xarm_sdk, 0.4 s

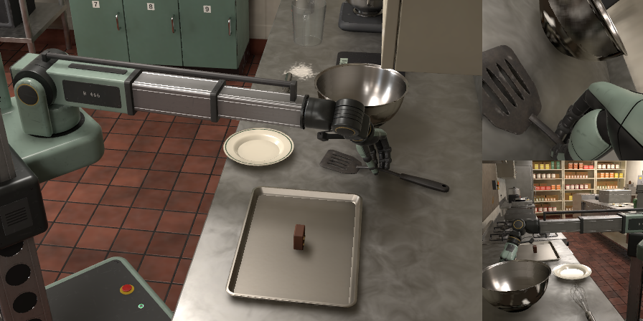R 660 -599 20, 18 -29 -94, 85 53 0, 3, tips 15 36 124, 21 54 125, 4 55 125, -13 49 122. Camera -497 -1685 1073, 47 69 -55, 82 -58 -2
arm.set_servo_cartesian([660.0, -599.1, 19.7, -180.0, 19.9, 122.1])
arm.set_gripper_position(29)
arm.move_thumb(15.5, 36.0, 124.1)
arm.move_index(20.5, 54.0, 124.8)
arm.move_middle(3.5, 54.6, 124.9)
arm.move_ring(-12.7, 49.3, 121.6)

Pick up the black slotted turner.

arm.set_servo_cartesian([647.1, -585.6, 20.1, -180.0, 19.7, 104.1])
arm.set_gripper_position(0)
arm.move_thumb(16.3, 47.7, 120.1)
arm.move_index(20.2, 47.4, 122.1)
arm.move_middle(3.9, 50.3, 123.2)
arm.move_ring(-12.5, 48.3, 121.1)
